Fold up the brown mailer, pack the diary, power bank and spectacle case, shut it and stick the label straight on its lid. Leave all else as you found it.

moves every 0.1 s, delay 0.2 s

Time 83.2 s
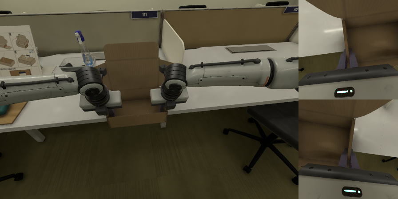C544 R518621352494594534599501514009e591540306 L461620343495594533599500515009e402541282

hold
hold
L501500500500500499503
hold
hold
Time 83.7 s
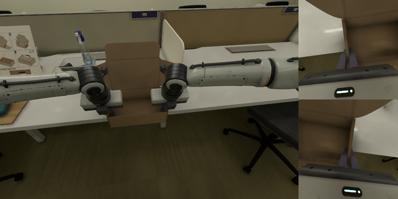C544 R518621352494594534599501514009e592540306 L462619344495594533599500514009e403541282

L501495500
L500491500
L500488501
L500488500
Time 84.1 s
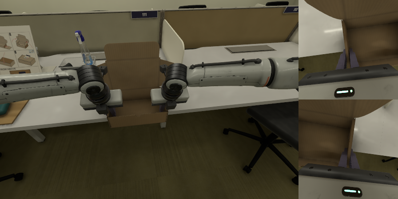C544 R518621352494594534599501514009e592540306 L462617344495594533599500514012e402540282

L500492500
hold
hold
hold
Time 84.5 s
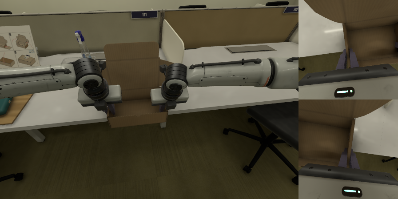C544 R518621352495594534599500514009e591540306 L462614344496594533599500515012e402538282

hold
hold
L501500499
hold
hold
hold
L500500500500500500496
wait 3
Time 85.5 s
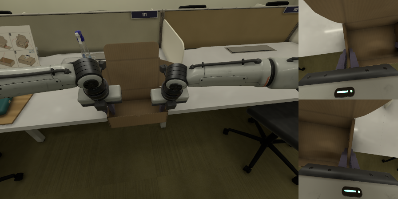C544 R518621352494594534599500515009e592540306 L462614343495594533599500515012e402538282

L501500500500500500497
hold
L501504500
L501511500
L501518500e502505501
